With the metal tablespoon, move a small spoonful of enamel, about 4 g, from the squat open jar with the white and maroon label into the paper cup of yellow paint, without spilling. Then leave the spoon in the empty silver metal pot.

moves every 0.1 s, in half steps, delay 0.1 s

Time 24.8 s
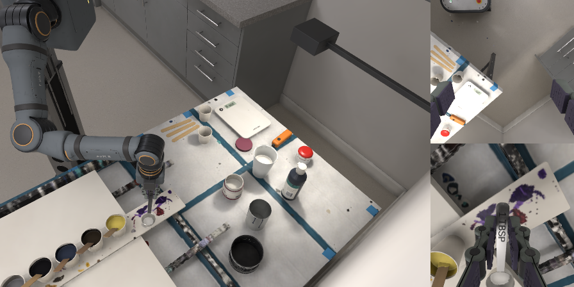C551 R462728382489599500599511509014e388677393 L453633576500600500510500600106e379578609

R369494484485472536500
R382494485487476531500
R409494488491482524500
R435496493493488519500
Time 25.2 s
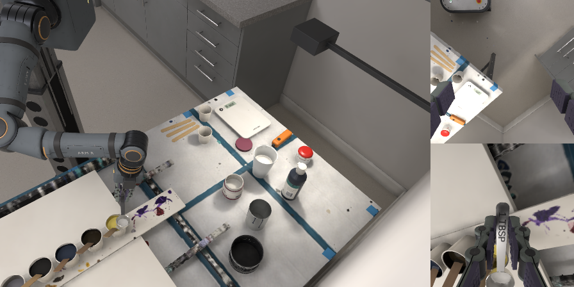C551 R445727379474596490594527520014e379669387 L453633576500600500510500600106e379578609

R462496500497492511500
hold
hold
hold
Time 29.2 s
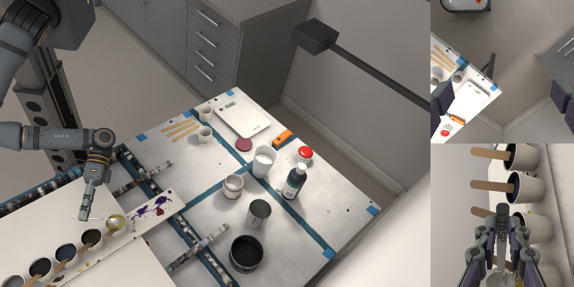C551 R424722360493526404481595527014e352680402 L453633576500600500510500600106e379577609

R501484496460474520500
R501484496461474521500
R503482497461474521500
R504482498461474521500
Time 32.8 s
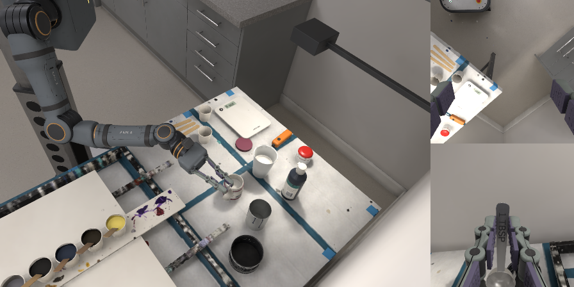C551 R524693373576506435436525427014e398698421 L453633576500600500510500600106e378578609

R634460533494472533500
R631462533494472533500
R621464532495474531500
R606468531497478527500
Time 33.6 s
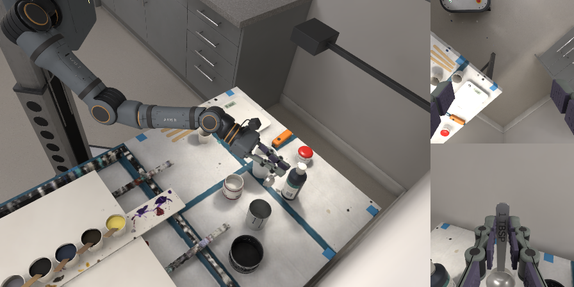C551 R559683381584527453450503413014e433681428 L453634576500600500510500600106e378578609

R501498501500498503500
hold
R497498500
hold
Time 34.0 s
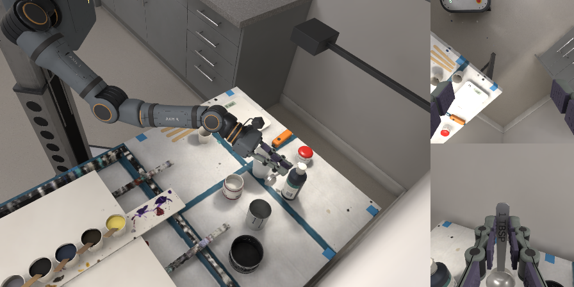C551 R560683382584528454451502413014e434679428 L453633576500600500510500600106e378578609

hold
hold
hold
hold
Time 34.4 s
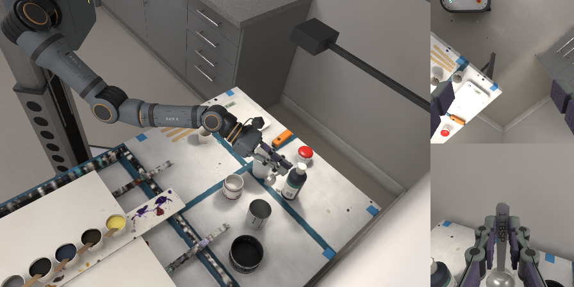C551 R560683382584528454451502413014e434679428 L453633576500600500510500600106e378578609

hold
R497498500
R497504500e504504501 L496506502e503506497
R497518500e504516501 L496518502e503518497
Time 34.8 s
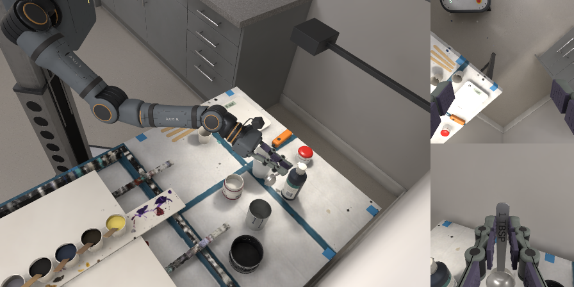C551 R560683382584528454451502413014e434679428 L453634576500600500510500600106e378578609

R497534500e504534501 L496536502e503536500
R497550500e504546501 L497550500e504548501
R499564501e503552503 L499564501e509560508
R499562501e503554503 L499564501e507560507
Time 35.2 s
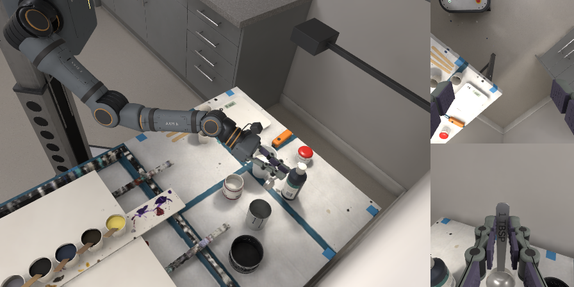C551 R560689382584528454451502413014e434684428 L453640576500600500510500600106e378583610

R497558500e503554503 L497560500e506556503
R497552500e503552500 L497554500e503552497
R496550499e503552500 L494552500e501550496
R496550499e503552500 L497552500e501552496
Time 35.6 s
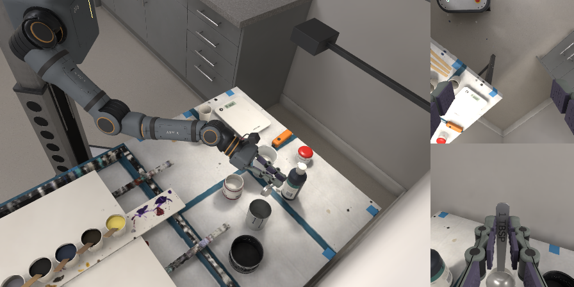C551 R560699382584528454451502413014e434693428 L453650576500600500510500600106e379593611

R497552500e504552501 L497554500e503552497
R497552500e504552501 L497552500e503550497
R499550501e504550501 L497552500e503550497
R497550500e504550501 L497552500e503550497
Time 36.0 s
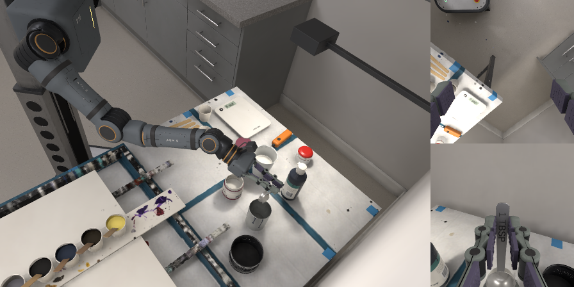C551 R560708382584528454451502413014e434702428 L453659576500600500510500600106e379602611

R497550500e504550501 L496550502e503550497
R497542500e503550500 L496544502e498544490
R497530500e506540500 L497530500e495532485
hold
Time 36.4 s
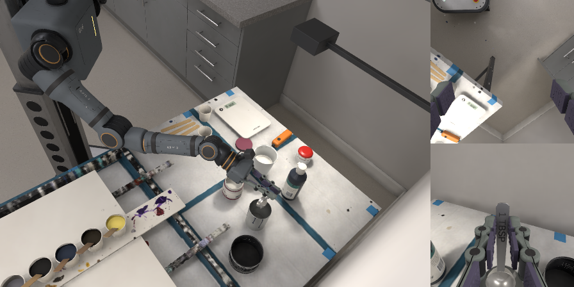C551 R560716382584528454451502413014e434711428 L453667576500600500510500600106e379610611

hold
hold
hold
R497504500
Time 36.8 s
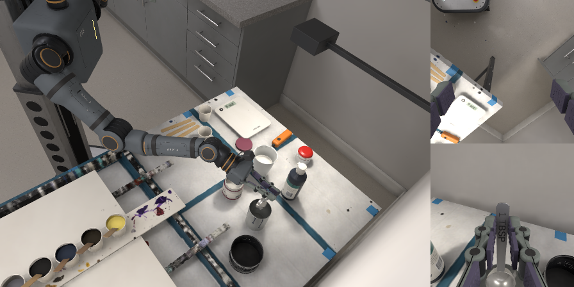C551 R560717382584528454451502413014e434714428 L453668576500600500510500600106e378613609

R496514502
R494530503500502500500
R493544504500502497500
R490558505
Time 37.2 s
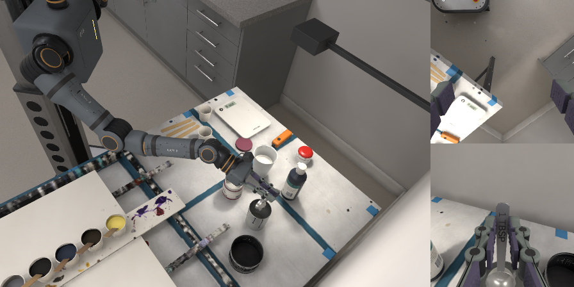C551 R560720382584528453451502413014e434714428 L453668576500600500510500600106e378612609

R489568506497502497500
R489572506
R490574507499504499500
R492566506
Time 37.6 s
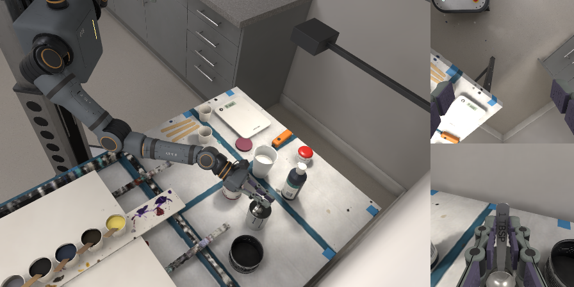C551 R559731383584526452450502413014e432717430 L453668576500600500510500600106e378612609

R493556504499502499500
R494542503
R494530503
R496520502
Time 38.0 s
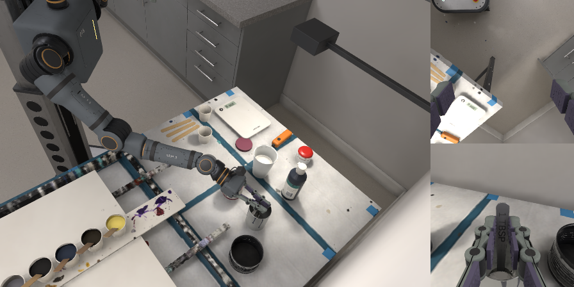C551 R558741383583525451449501414014e432718432 L453668576500600500510500600106e378612609

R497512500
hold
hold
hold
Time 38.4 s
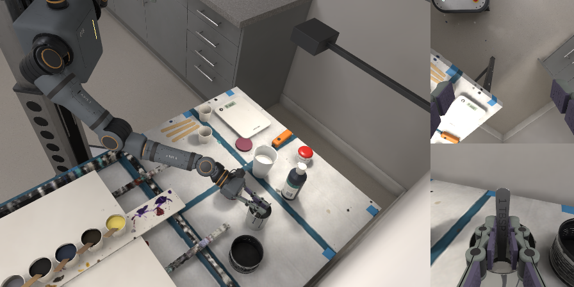C551 R558743383583526451449501414010e432718432 L453668576500600500510500600106e378612609

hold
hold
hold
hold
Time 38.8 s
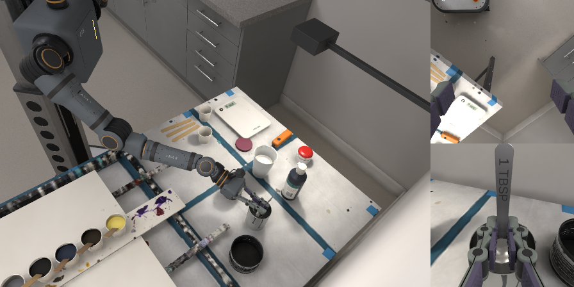C551 R558743383583526451449501414009e432718432 L453668576500600500510500600106e378612609

R497496500500500500518
hold
hold
hold
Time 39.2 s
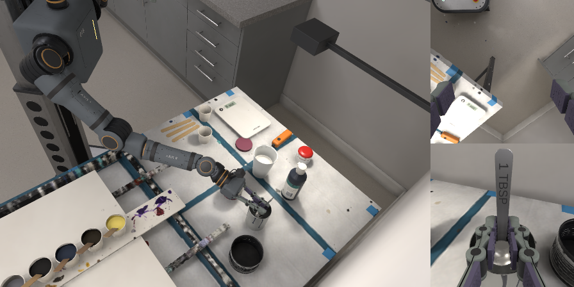C551 R558743383583526451449501414017e432718432 L453668576500600500510500600106e378612609

hold
R497498500
R496498502
R492494503
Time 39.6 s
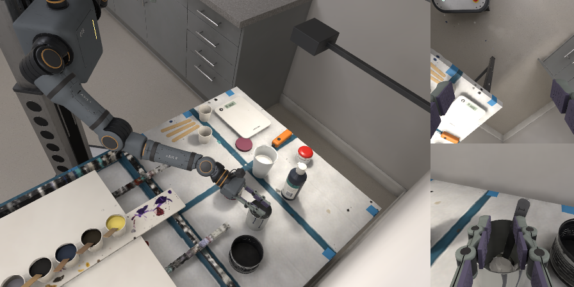C551 R558743383583526451449501414027e432718432 L453668576500600500510500600106e378612609

R486490506
R475482512
R465474519
R455458527
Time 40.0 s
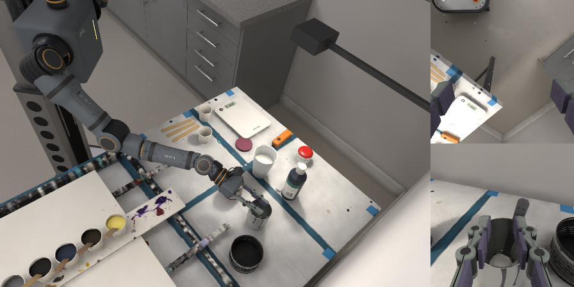C551 R556742385583526451449501414027e430720432 L453668576500600500510500600106e378612609

R449446531
R450438530
R454438525
R465448519
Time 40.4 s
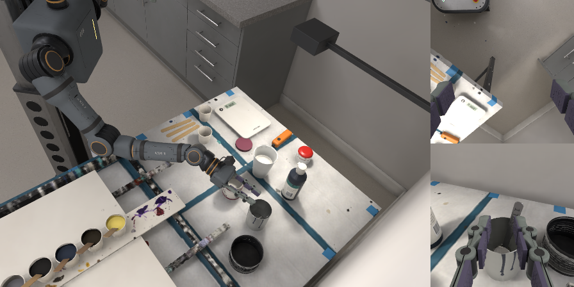C551 R548734389583526451449501414027e422727432 L453668576500600500510500600106e378612609

R476464513
R487478507
hold
hold
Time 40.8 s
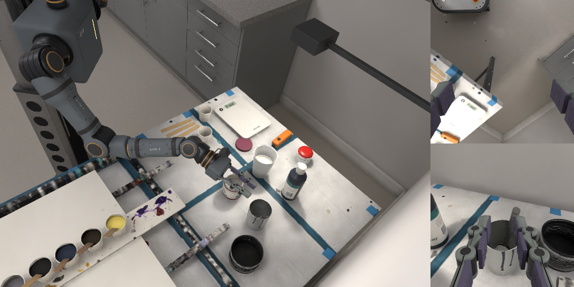C551 R544728392583526451449501414027e418729432 L453668576500600500510500600106e378612609

hold
hold
hold
hold
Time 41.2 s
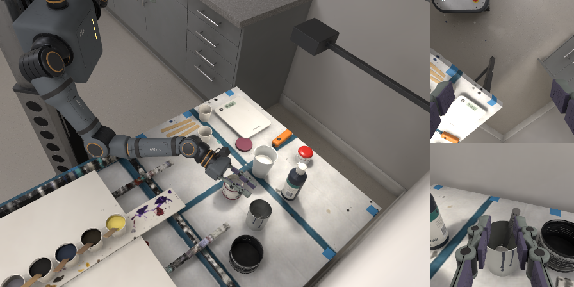C551 R544728392583526451449501414027e418729432 L453668576500600500510500600106e378612609

hold
hold
hold
hold
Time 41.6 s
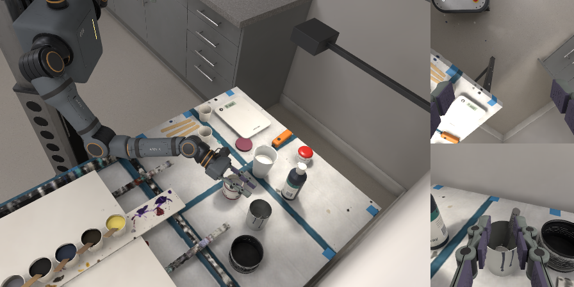C551 R544728392583526451449501414027e418729432 L453668576500600500510500600106e378612609

hold
hold
hold
hold
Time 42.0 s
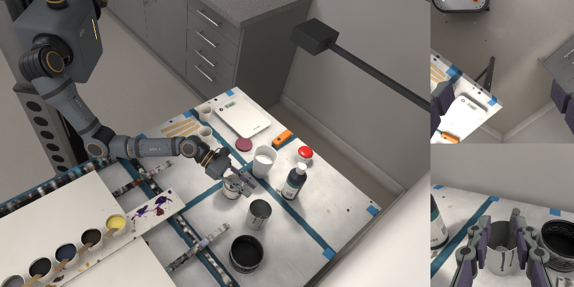C551 R544728392583526451449501414027e418729432 L453668576500600500510500600106e378612609

hold
hold
hold
hold
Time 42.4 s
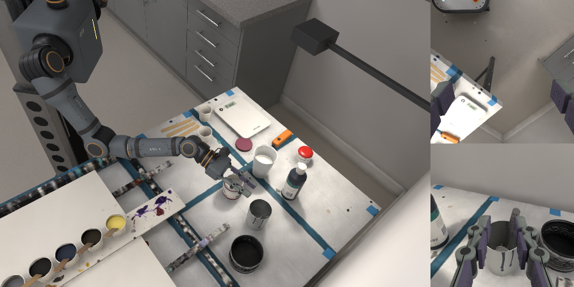C551 R544728392583526451449501414027e418729432 L453668576500600500510500600106e378612609

done
